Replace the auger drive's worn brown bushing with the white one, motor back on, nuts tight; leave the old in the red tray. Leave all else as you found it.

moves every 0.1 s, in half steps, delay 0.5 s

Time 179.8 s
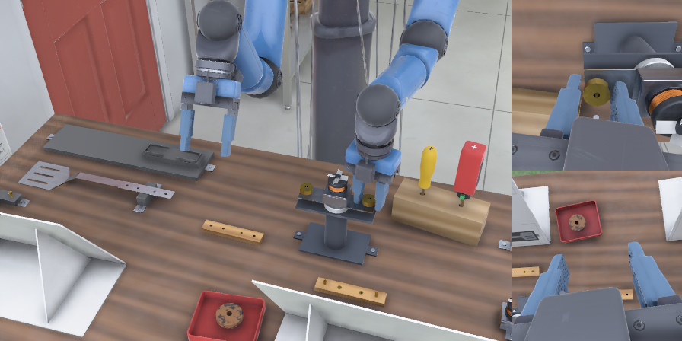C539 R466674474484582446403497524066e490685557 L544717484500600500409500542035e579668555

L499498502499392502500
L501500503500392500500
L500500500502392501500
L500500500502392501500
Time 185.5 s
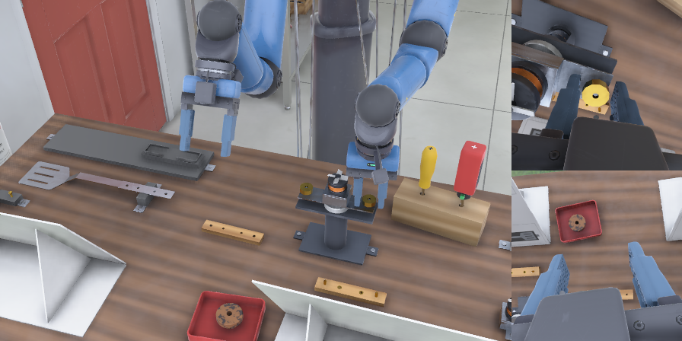C539 R466674474484582446403497524066e490685557 L544717484500600500598500481035e579668555

L500498500500392500500
L499498502500392500500
L499500502500392500500
L500500500500392500500
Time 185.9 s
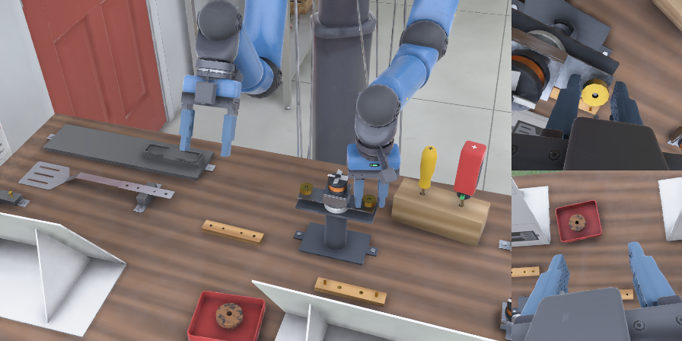C539 R466674474484582446403497524066e490685557 L544717484500600500600500505035e579668555

L502500501500392500500
L502498501500392500500
L500500500500392500500
L500500500500392500500
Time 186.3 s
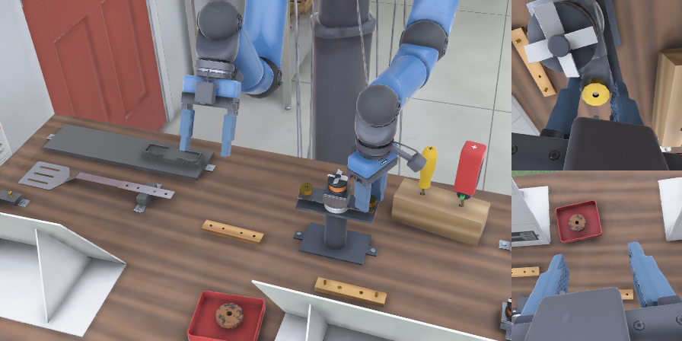C539 R466674474484582446403497524066e490685557 L544717484500600500565500576035e579668555

L499500502500390500500
L499498502500390500500
L500498500502392501500
L500500500502392501500
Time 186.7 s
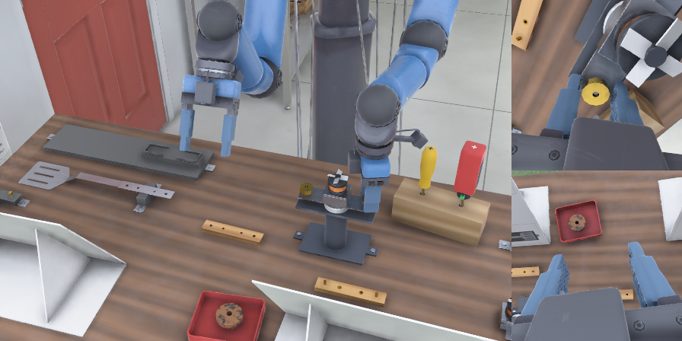C539 R466674474484582446403497524066e490685557 L544717484500600500489500599035e579668555

L502500501500392500500
L500498500500392500500
L500498500500392500500
L500500500500392500500
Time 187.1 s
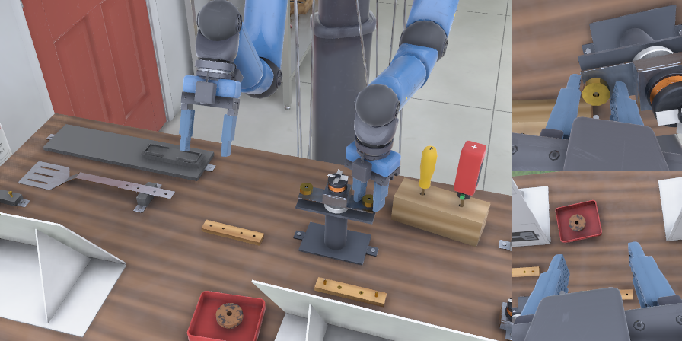C539 R466674474484582446403497524066e490685557 L544717484500600500419500559035e579668555

L499500502500392500500
L499500502500392500500
L500500500500392500500
L502500501500392500500
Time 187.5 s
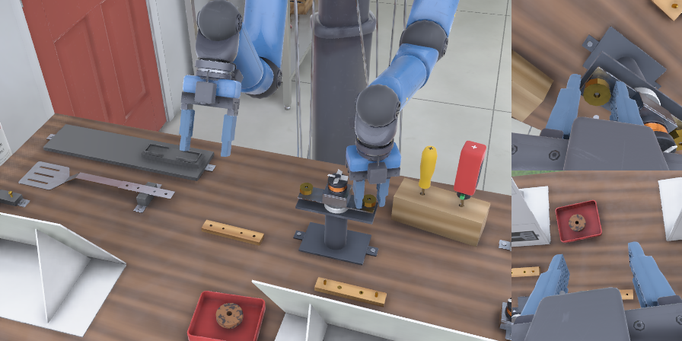C539 R466674474484582446403497524066e490685557 L544717484500600500402500481035e579668555

L502498501500392500500
L500498500500390500500
L500498500500390500500
L500500500500392500500
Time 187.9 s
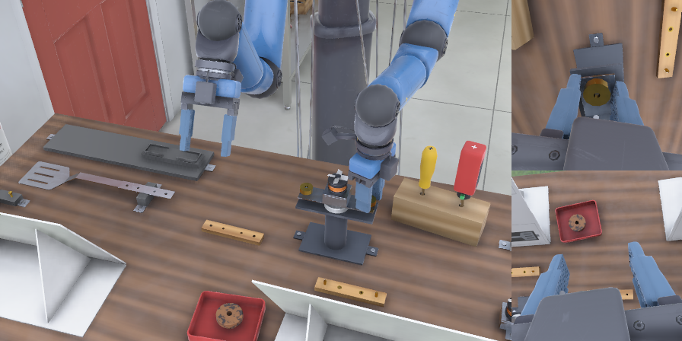C539 R466674474484582446403497524066e490685557 L544717484500600500447500415035e579668555

L500500500500400500500
L500500500500438500500
L500498500500478500500
hold
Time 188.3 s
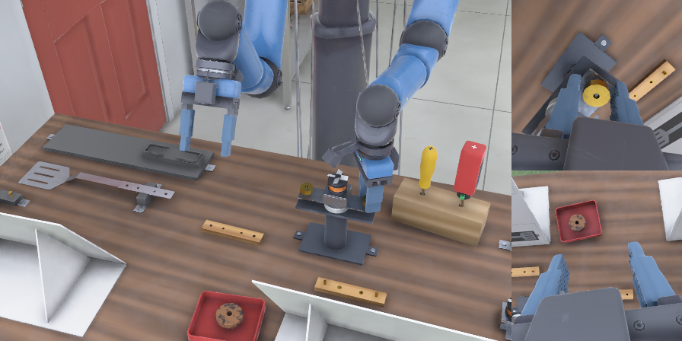C539 R466674474484582446403497524066e490685557 L544717484500600500526500404035e579668555

hold
L499500502498500499477
hold
hold
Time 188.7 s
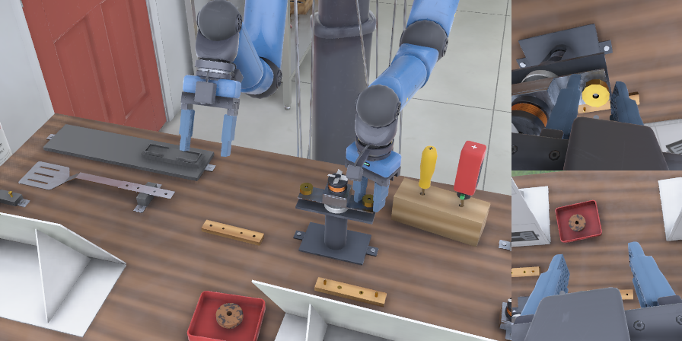C539 R466674474484582446403497524066e490685557 L544717484500600500575500434035e579668555

hold
hold
hold
L502500501502508501500
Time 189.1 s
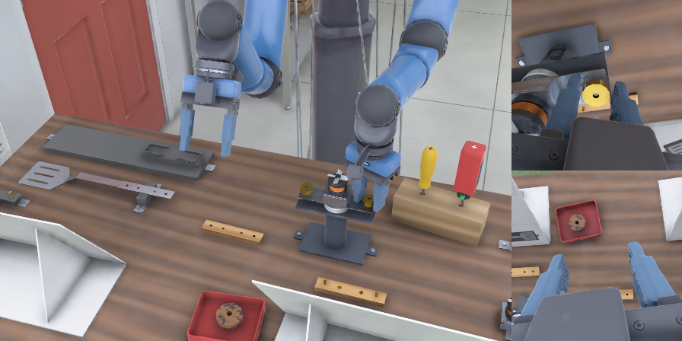C539 R466674474484582446403497524066e490685557 L544717484500600500576500435035e579668555

L502500501502546501500
L500500500500588500500
L500500500500604500500
L500500500500608500500
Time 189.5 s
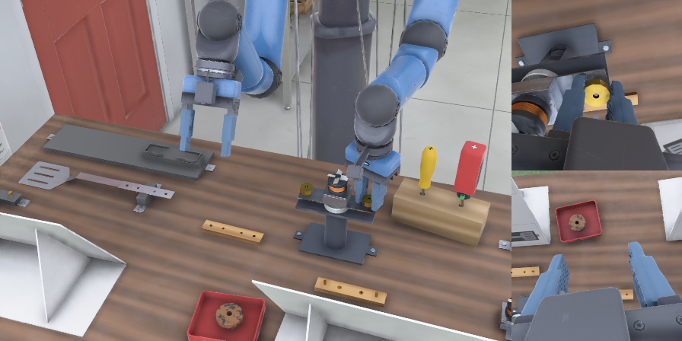C539 R466674474484582446403497524066e490685557 L544717484500600500576500435027e579668555

L499500502500608500500
L499500502500604500500
L501500503500578500500
L501500503500550500500
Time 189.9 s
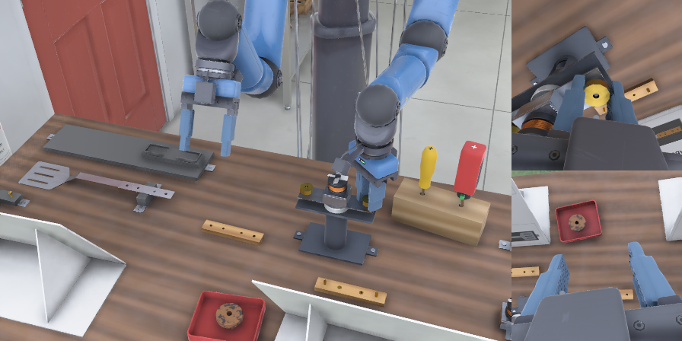C539 R466674474484582446403497524066e490685557 L544717484500600500540500408027e579668555

L499498502500484500500
hold
hold
hold
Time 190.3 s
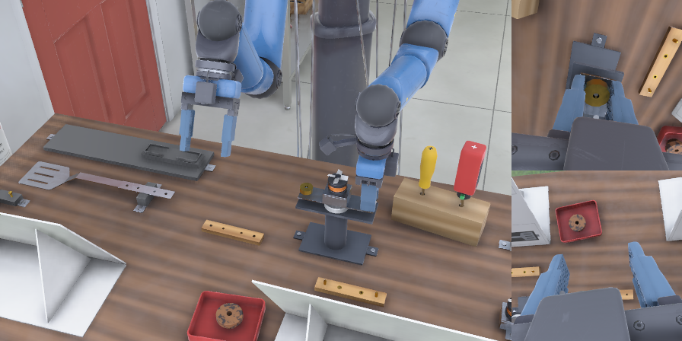C539 R466674474484582446403497524066e490685557 L544717484500600500464500407027e579668555

hold
L499498502500526500500
L499498502500552500500
L499498502500560500500
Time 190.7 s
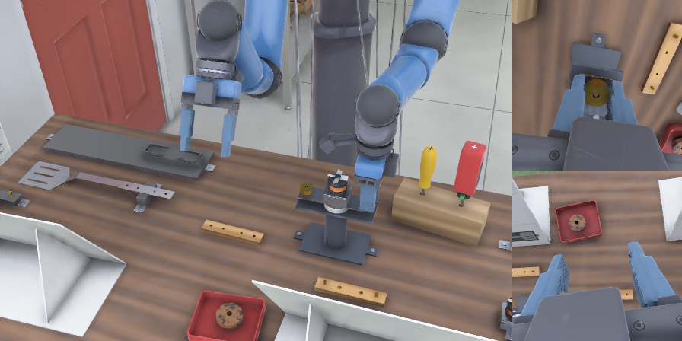C539 R466674474484582446403497524066e490685557 L544717484500600500466500406027e579668555

L499498502500562500500
L499498502500562500500
L499498502500560500500
L499498502500562500500
L501498503500562500500
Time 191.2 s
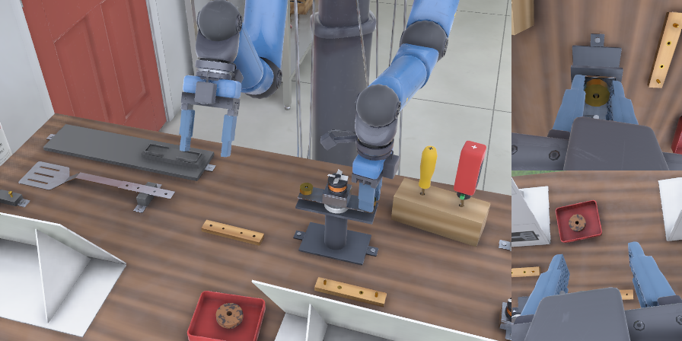C539 R466674474484582446403497524066e490685557 L544717484500600500449500414027e579668555

L501498503500562500500
L501498503498562499500
L501498503498560499500
L501498503500560500500
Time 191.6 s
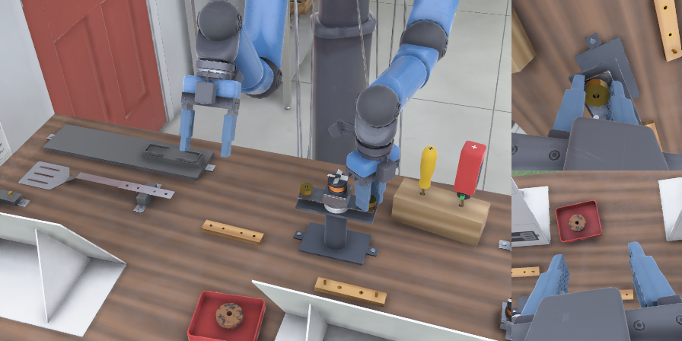C539 R466674474484582446403497524066e490685557 L544717484500600500416500446027e579668555

L501498503500562500500
L501498503500562500500
L501498503500562500500
L501498503500562500500
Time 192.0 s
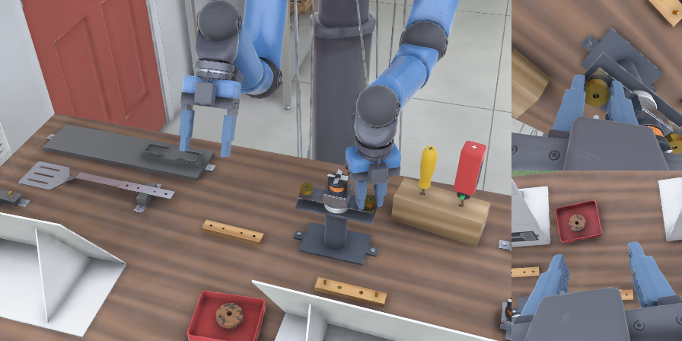C539 R466674474484582446403497524066e490685557 L544717484500600500400500491027e579668555

L501498503500562500500
L501498503500562500500
L502498501500562500500
L502498501500560500500
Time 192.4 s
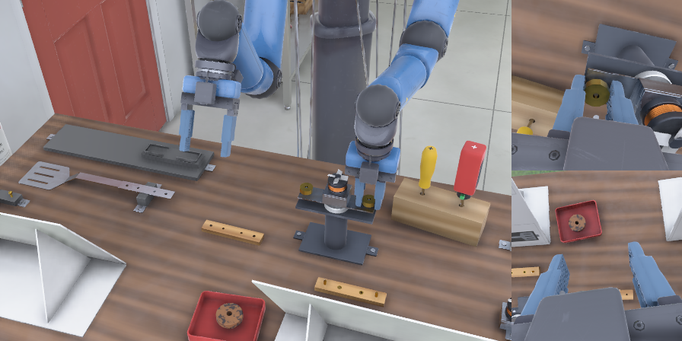C539 R466674474484582446403497524066e490685557 L544717484500600500407500537027e579668555

L502498501498560499500
L502498501498562499500
L502498501498562499500
L502498501498562499500
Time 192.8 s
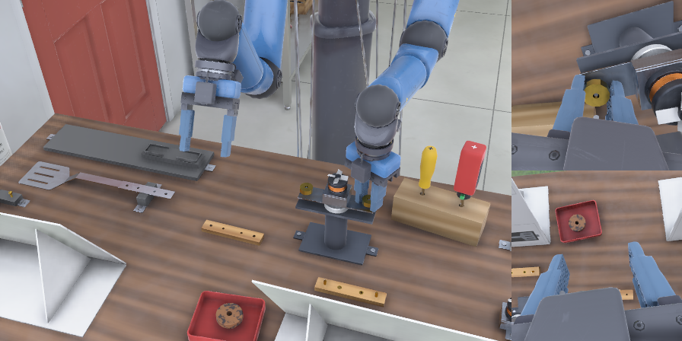C539 R466674474484582446403497524066e490685557 L544717484499600500434500575027e579668555

L502498501498562499500
L502498501498562499500
L502498501498560499500
L502498501498560499500
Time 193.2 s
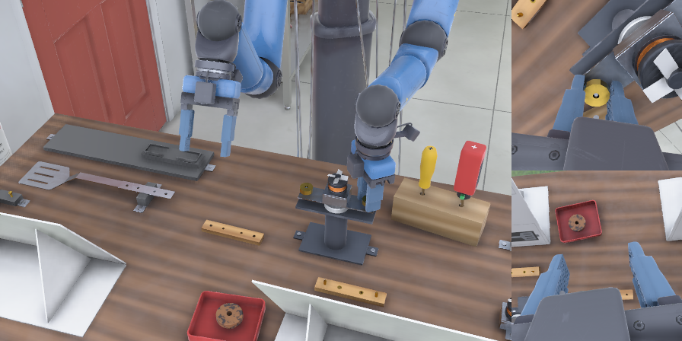C539 R466674474484582446403497524066e490685557 L544717484499600500475500597027e579668555

L502498501498562499500
L502498501500562500500
L502498501500562500500
L502498501500562500500
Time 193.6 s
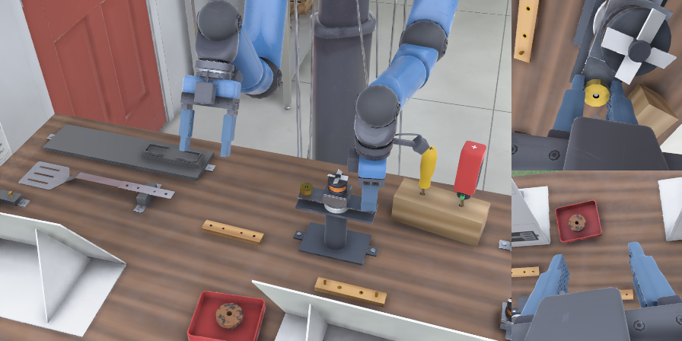C539 R466674474484582446403497524066e490685557 L544717484500600500522500598027e579668555

L502498501500562500500
L502498501500562500500
L502498501500562500500
L502498501499560502500
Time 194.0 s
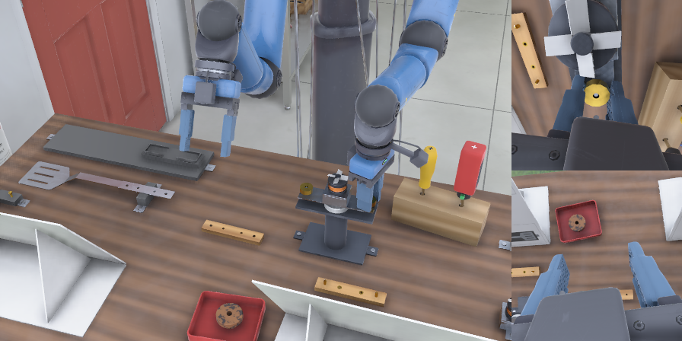C539 R466674474484582446403497524066e490685557 L544717484500600500563500577027e579668555

L500498500499546502500
L500498500500532500500
L502498501498524499500
L502498501498522499500
